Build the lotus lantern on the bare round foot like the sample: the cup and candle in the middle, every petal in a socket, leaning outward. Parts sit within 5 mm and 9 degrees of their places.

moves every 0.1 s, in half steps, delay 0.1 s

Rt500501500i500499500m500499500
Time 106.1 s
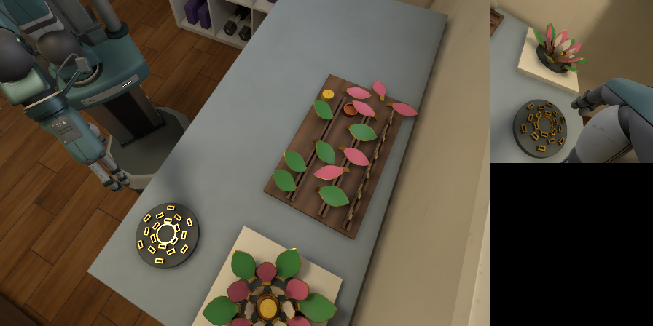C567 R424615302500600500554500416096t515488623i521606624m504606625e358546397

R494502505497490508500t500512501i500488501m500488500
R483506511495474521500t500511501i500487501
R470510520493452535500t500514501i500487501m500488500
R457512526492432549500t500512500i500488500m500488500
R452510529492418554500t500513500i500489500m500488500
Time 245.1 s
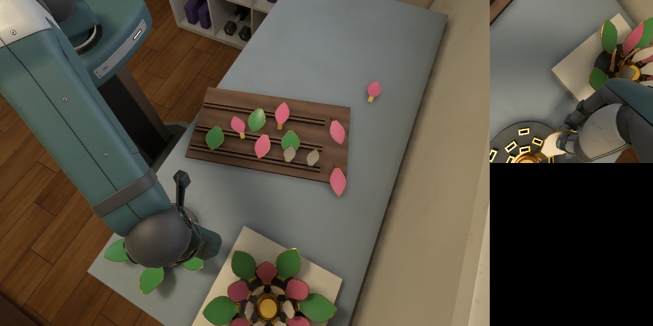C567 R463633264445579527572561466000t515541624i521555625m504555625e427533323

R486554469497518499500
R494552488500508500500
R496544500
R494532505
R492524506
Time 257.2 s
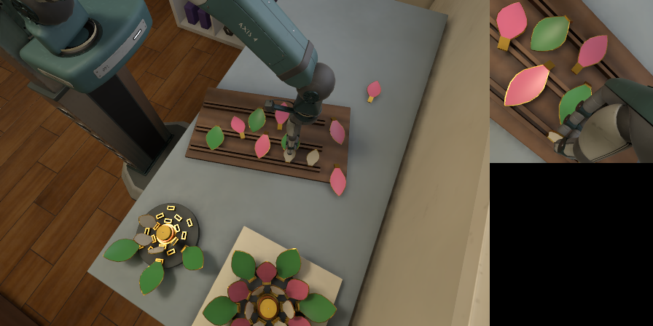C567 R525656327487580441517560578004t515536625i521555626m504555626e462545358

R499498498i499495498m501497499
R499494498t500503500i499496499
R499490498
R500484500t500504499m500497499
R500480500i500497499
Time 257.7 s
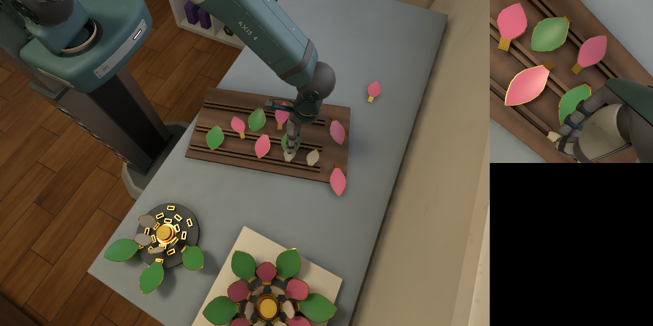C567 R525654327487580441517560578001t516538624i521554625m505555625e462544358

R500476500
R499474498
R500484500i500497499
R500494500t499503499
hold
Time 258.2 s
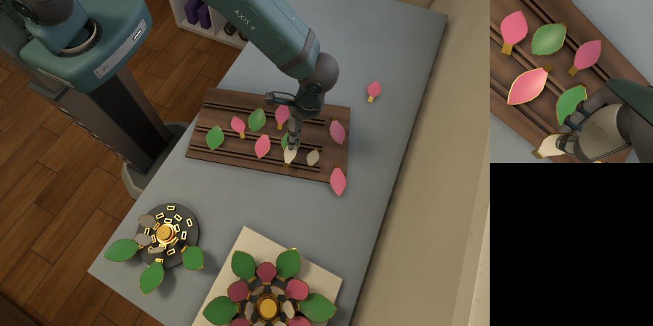C567 R525649327487580441517560578000t516540623i521553625m504553625e461541358

hold
R495474498t500504499
R486446491500504500500
R463426472500514500500m500498499
R437424452500524500500
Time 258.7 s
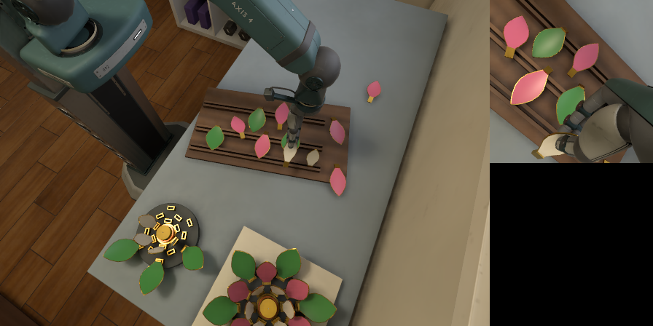C567 R524644326486580441518560578000t515539624i521553625m504554625e459537358

R415438436500532500500t500506498
R403456426500538500500t500507498i500496498
R397476422501542502500m500497499
R394488422501544502500
R394498422500546500500t500506498
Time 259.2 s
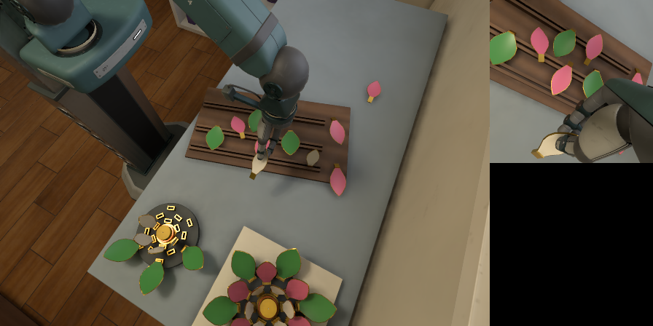C567 R502630309470580448540560569000t515540624i521553625m504554625e444522352

R397502422500546500500
R401510425500544500500
R408518430500542500500
R419528438500536500500
R431536450501530502500
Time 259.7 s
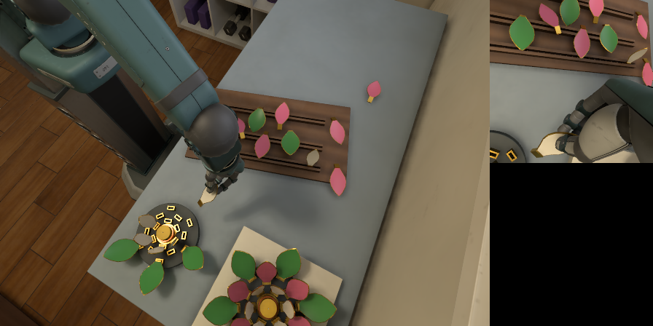C567 R474631290452580464565560547000t515540624i521553625m504554625e432519341

R454546463500522500500
R472554476500514500500
R486552489
R491546496
R492534497
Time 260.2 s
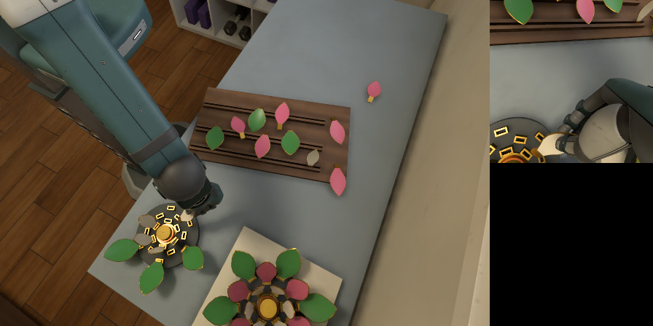C567 R462643281446580474572560535000t515540624i521553625m504554625e430525332

R491526496
R491522496
R491516496
R495508498
hold
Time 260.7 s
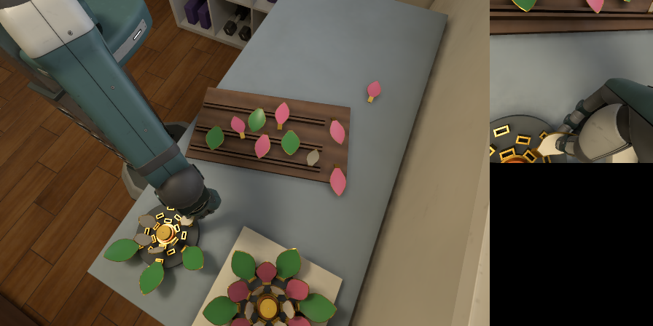C567 R460651280446580474572560535000t515540624i521553625m504554625e431528329

R500500500
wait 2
R499502498
R499504498m500496498
R499506498
R499506498
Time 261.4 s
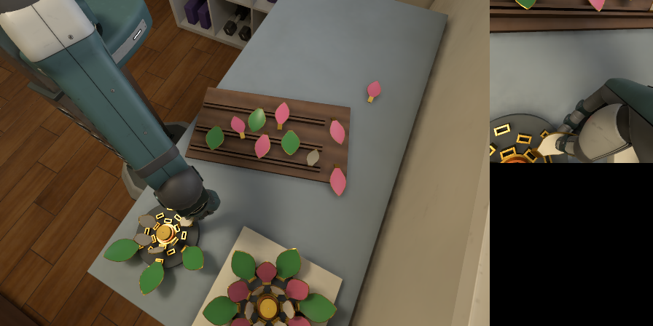C567 R460651280446580474572560535000t515540624i521553625m504553625e431529329

R496506497
R494508496
R493510495
R493510495
R492506497
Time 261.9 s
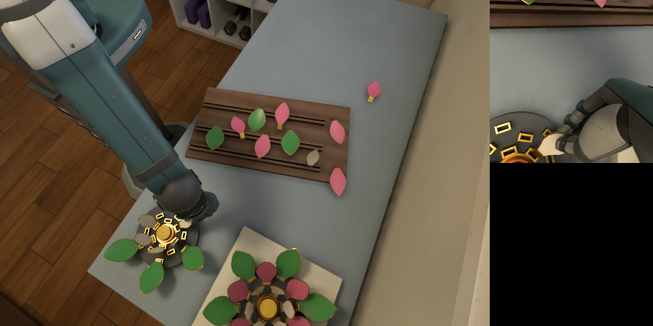C567 R459653279446580474572560535000t515539624i521553625m504553625e431530327

R493502499
R492496497
R487492496
R483492493
R483492493
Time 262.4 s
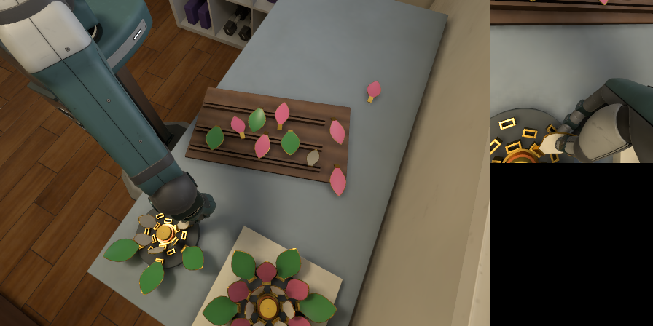C567 R457653278446580473572560535000t515539624i521553625m504553625e430530327

R481494494
R481496494
R482498496i500497500
R485500497
R490504498
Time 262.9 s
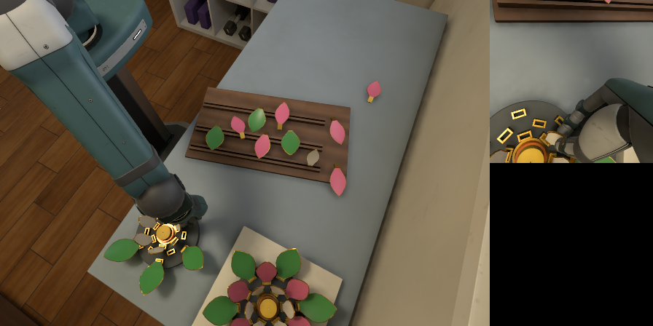C567 R452652277446580473572560535000t515538624i521553625m504553624e427528327

R495508498
hold
hold
hold
Rt499503499i499498499m500498499
Rt500501500i500499500m500499500
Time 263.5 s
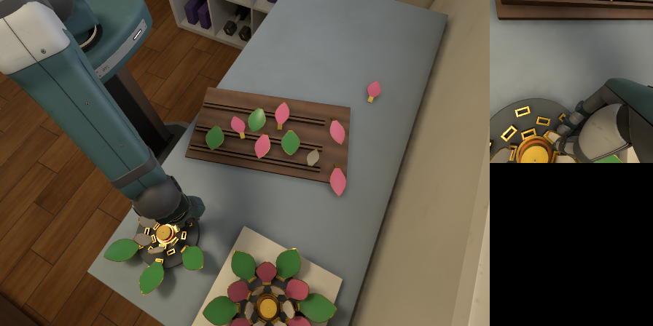C567 R451653276446580473572560535000t516539624i522553626m504553625e427528326

Rt500498500i500502500m500502500
Rt500496500i500504500m500505500
Rt500494500i500509500m500508500
Rt500494499i500509499m500507500
Rt500498500i500505500
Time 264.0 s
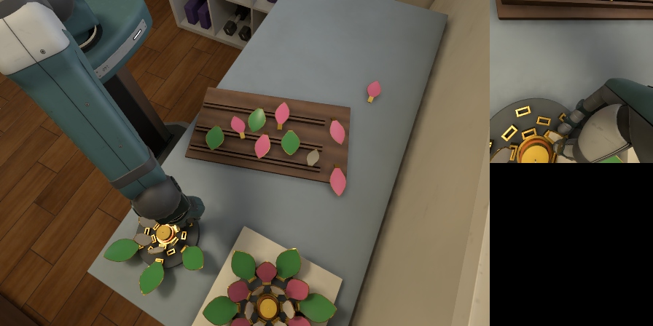C567 R451653276446580474572560535008t515534624i521557626m503557625e426528326

Ri500501500
R503490501t500499500i500501500m501502500
R506470504m501502501
R515448508500498500500i500501500
R524434512500494500500
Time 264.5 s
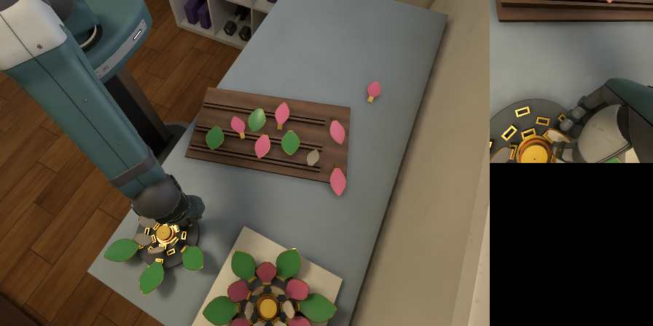C567 R451650276446580474572560535017t515531624i521563625m504563625e426527327

R549438526500484500500
R585458546500472500500
R611478558500464500500
R620490562500460500500
R618494563500460500500
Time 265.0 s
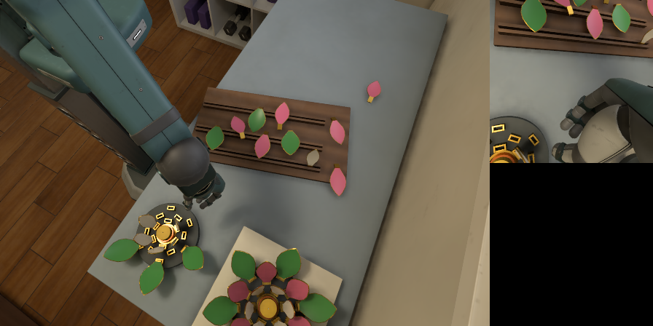C567 R469637285452580464564560548018t515530624i521564626m504564626e431521337

R618496563500462500500
R618500563500464500500
R618500563500466500500
R618500563500466500500
R618502563500466500500
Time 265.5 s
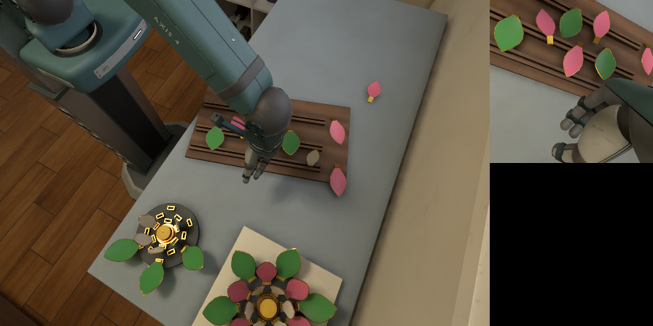C567 R500636302467580450544560567018t515530624i521564626m504564626e446528346

R615502562499468498500
R615502562499470498500
R613506561500472500500
R605514556500474500500
R576526539499482498500
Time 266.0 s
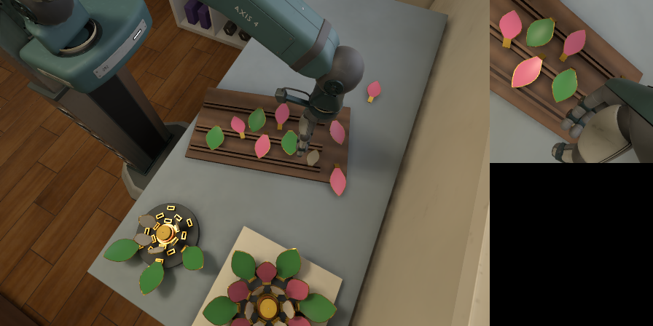C567 R532637319482580443522560577018t515530624i521564626m504564626e461545355

R534540514
R507536496499498498500
R498520492
hold
hold
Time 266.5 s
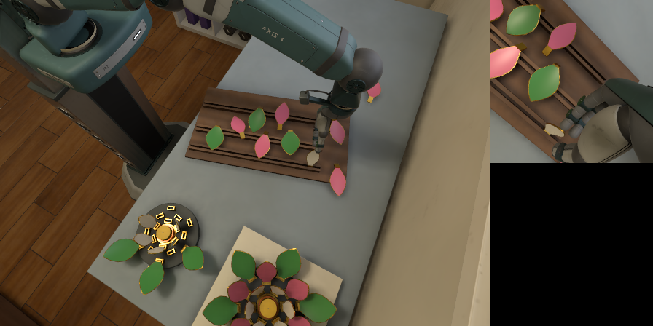C567 R542645323487580441516560578018t515530624i521564626m504564626e467558357

hold
R500516504
R499532507
R500538504500502500500
R500534500
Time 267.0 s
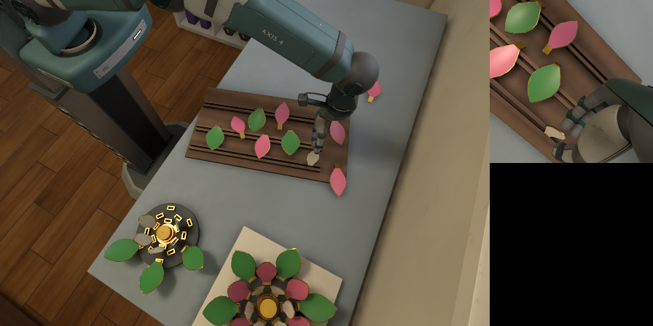C567 R542648324488580441516560578018t515530624i521564626m504564626e467559357

R498532496
R499526494
R497516495
R499506498
hold
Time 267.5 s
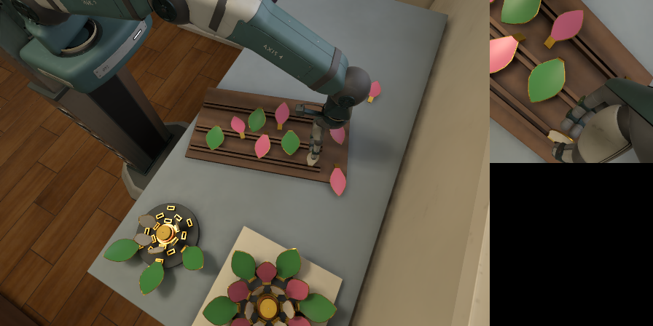C567 R541655323487580441517560578018t515530624i521564626m504564626e468564357

Rt500504501i500494500m500494500
hold
Rt500504500i500494499m500494499
Rt500506500i500494500m500494500
Rt500506500i500495500m500494500
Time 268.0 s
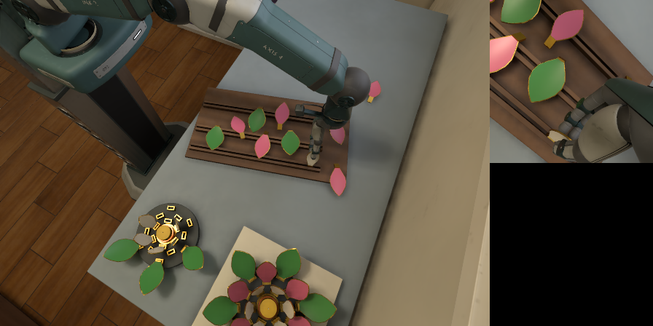C567 R541655323487580441517560578008t516534625i521557625m504558625e468564357

Ri500495500
Rt500502499i500498499m500499499
Rt500506497i499496498m500498498
hold
R499496498t500506498m500497499
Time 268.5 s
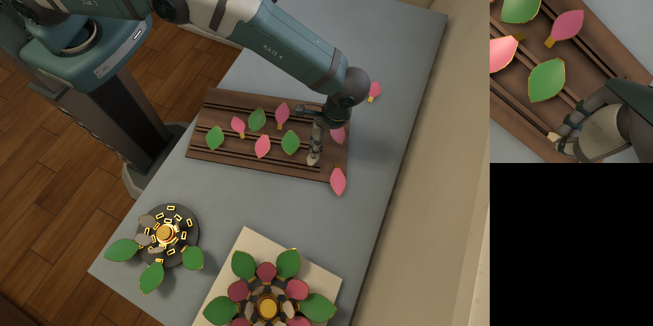C567 R542655324487580441517560578001t516538624i521554625m504555625e468564357

R500490500i500497499
R500484500
R500480500
R499476498
R499474498
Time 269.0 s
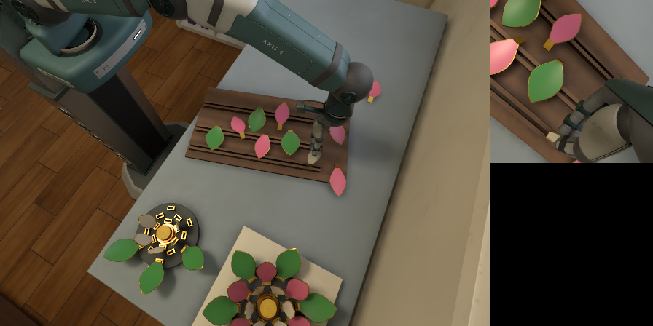C567 R542652324487580441517560578000t516540624i521553625m504553625e468562357

R500482500i500497499
hold
Rt500504499
hold
R497496499
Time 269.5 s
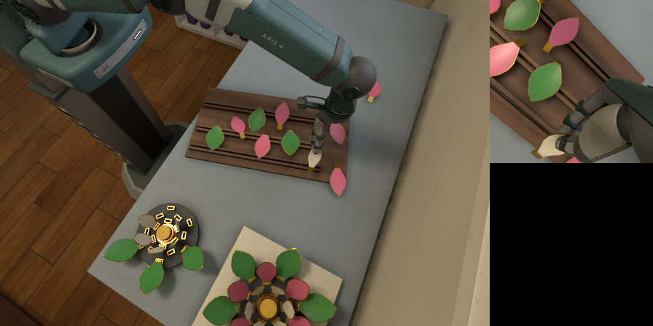C567 R542649323487580441517560578000t515540624i521553625m504553625e467560357

R492472497500498500500m500498499
R478444493t500506498
R445426485500494500500
R408426475500490500500i499496499
R380440467500488500500
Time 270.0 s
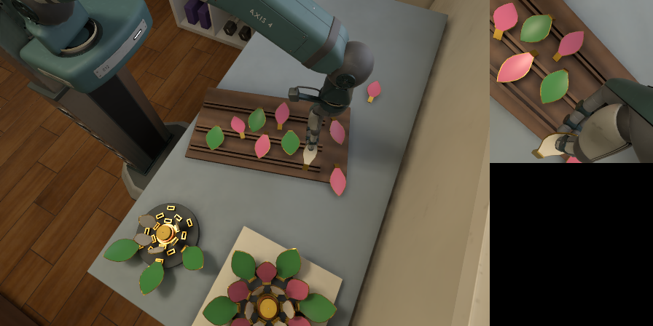C567 R534637321490580441515560578000t515539624i521553625m504553625e463547357

R367460465501486502500
R363476465501488502500
R360486464501490502500
R359494462501492502500
R360498464501494502500
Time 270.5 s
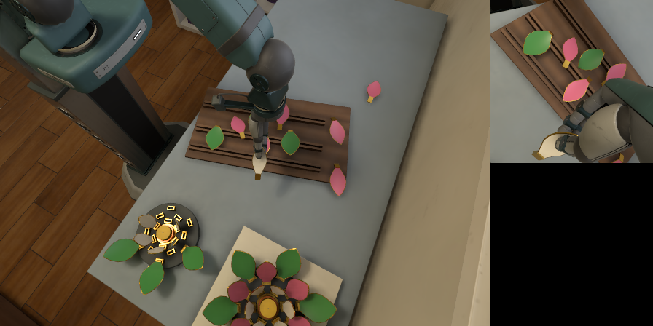C567 R499629311496580440506560579000t515539624i521553625m504553625e442519355

R360502464501496502500
R361506466501496502500
R365512466
R373518467501502502500
R384524472501504502500
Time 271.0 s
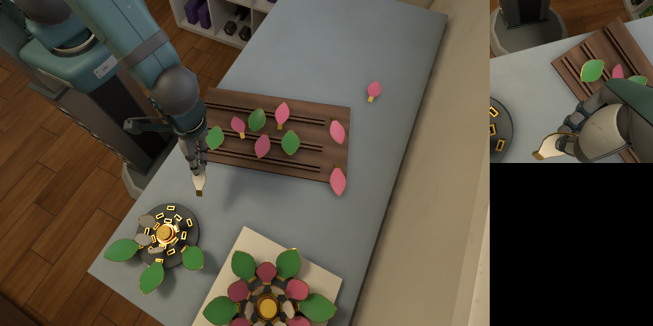C567 R463631302498580440503560580000t515539624i521553625m504553625e424508352

R400530475500504500500
R423540481500504500500
R443550486501504502500
R470554490m500497498
R489550492500502500500
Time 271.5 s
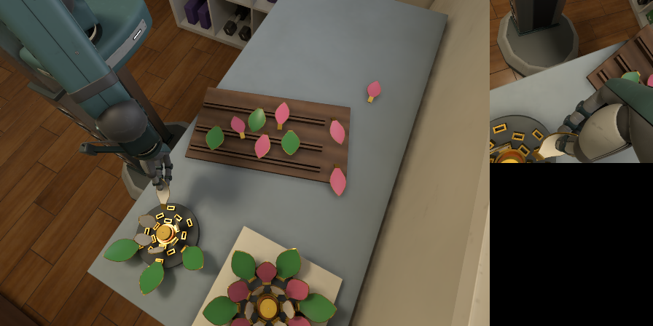C567 R441641297496580440505560580000t515539624i521553625m504553625e416508345

R498540492
R499530489
R499522489
R499518489
R499510494
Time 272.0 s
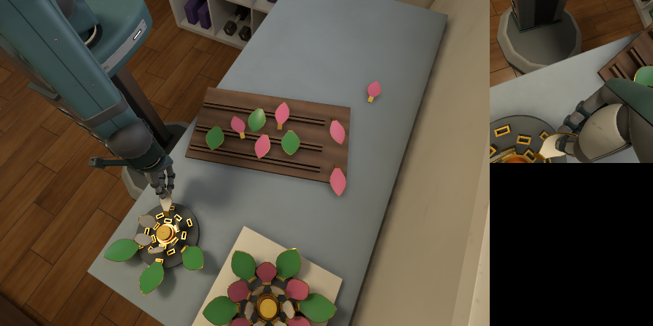C567 R441650294496580440506560580000t515539624i521553625m504553625e420513338

R501504497
hold
hold
R498502501500498500500
R496504500
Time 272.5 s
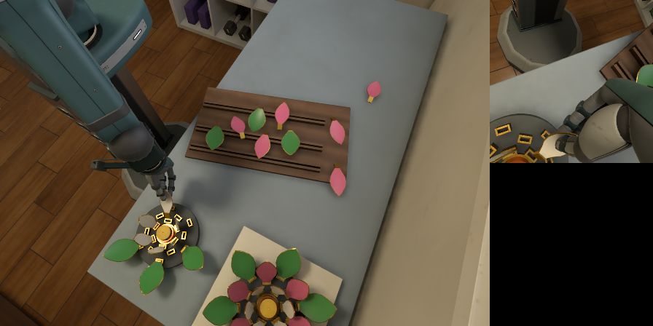C567 R441651293496580440506560580000t515539624i521553625m504553625e420515337

R494506501500498500500
R494508501
R496510497
R499510494
R500510491
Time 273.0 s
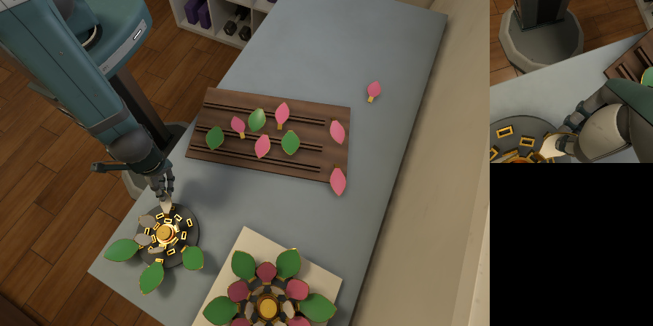C567 R440653293497580440505560580000t515539624i521553625m504553625e420516336

R500508491
R498504492
R498500492
R500496491
R500494487
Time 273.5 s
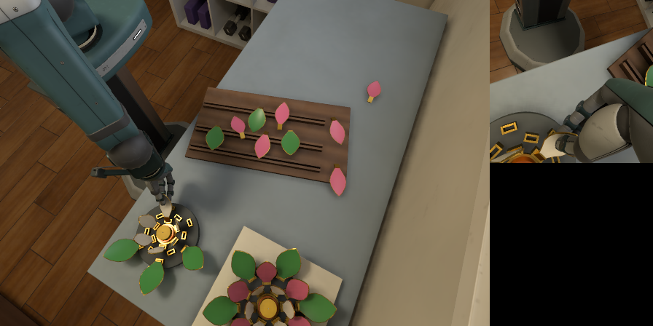C567 R439654291497580440505560580000t515539624i521553625m504553625e421517334

R498492483
R499490480
R498492479
R499496480
R500500482
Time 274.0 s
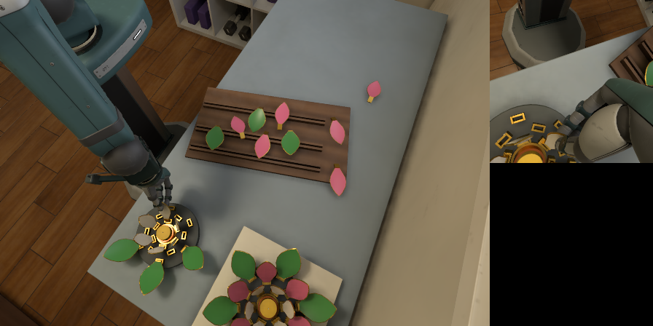C567 R439652287497580440505560580000t515538624i521553625m504553624e419517334

R499502485
R499504489
R499508494
hold
hold
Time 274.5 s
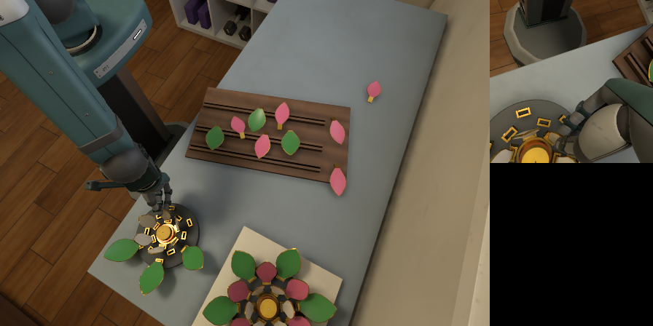C567 R439653284496580440505560580000t516539624i521553625m504553624e419518332

hold
Rt499505499i500497499m500498500
Rt500502500i500499500m500499500
Rt500499500i500501500m500501500
Rt500497500i500503500m500503500
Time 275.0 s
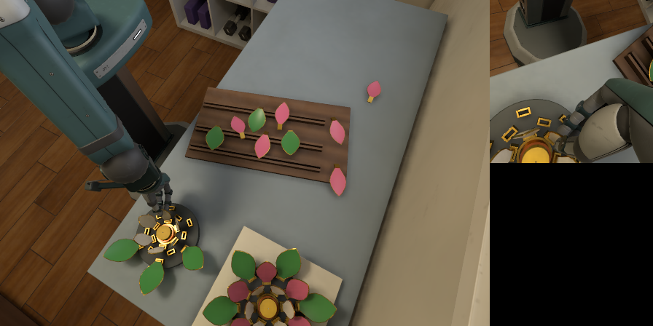C567 R439653284496580440505560580001t516537625i521554626m504553625e419518332

Rt500496500i500505500m500506500
Rt500495499i500508499m500508500
Rm500506500
Rt500498500i500504500
R501496502t499498501i500503501m500503501
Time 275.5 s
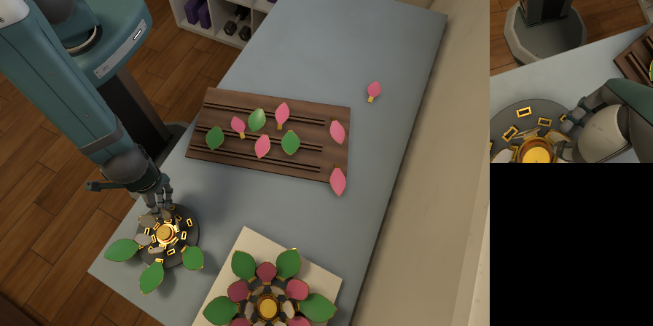C567 R439653284497580440505560580014t516532624i521561625m504561625e419518331

R501478506
R504458512t500494500i500506500m500506500
R517448525
R535452543m500504500
R563468566500498500500
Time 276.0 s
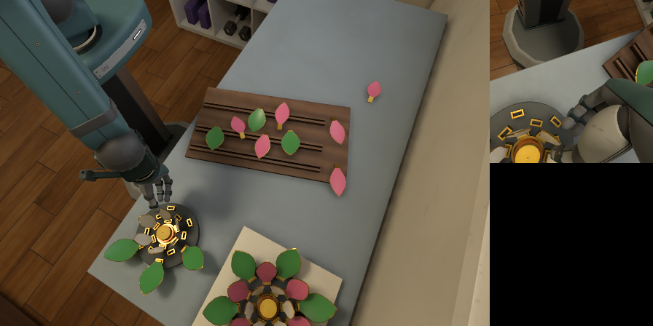C567 R442644288497580440505560580026t515527625i521567625m504567625e418514337

R588486588
R600496597
R600498599
R599500600500498500500
R600500602
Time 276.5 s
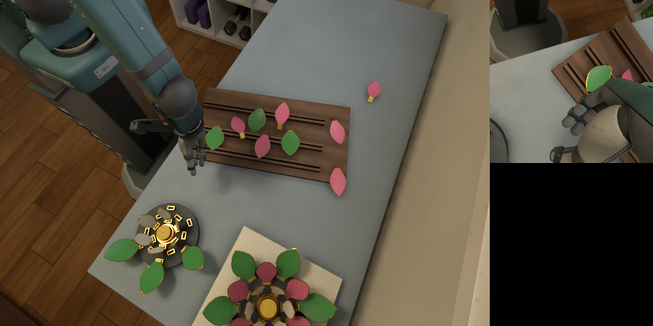C567 R465641312497580440504560580027t515526624i521568625m504568625e427510351

R601500601
R600500599500502500500
R600504599
R599506600500504500500
R600508602500506500500
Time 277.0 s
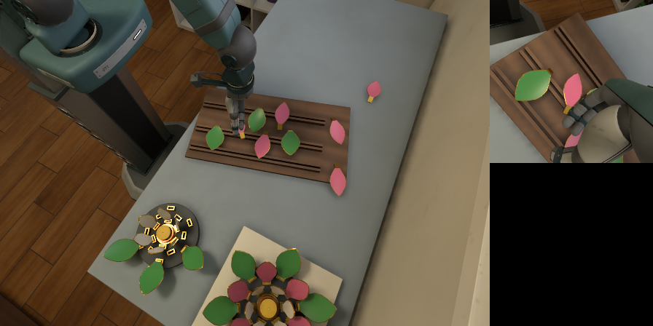C567 R491641339496580440504560580027t515526624i521568625m504568625e440514364

R600510602499508498500
R600518602499510498500
R596526599500512500500
R591540595500514500500
R582552586499512498500
